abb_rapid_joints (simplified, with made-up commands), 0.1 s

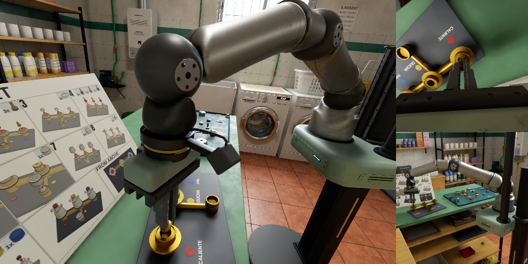R joints -36 63 3 45 -3 72 71, 606 429 965, 0 0 -100, 54 84 0, 7. Torso joints 573. Base. Camera 578 654 1210, -5 -92 -39, -100 2 8
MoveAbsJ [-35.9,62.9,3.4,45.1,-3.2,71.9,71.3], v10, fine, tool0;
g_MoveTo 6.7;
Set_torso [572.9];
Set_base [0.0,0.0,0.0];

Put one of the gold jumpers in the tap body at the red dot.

MoveAbsJ [-35.9,63.3,3.4,45.0,-3.2,71.6,71.3], v40, fine, tool0;
g_MoveTo 0.0;
Set_base [-0.2,0.0,0.0];
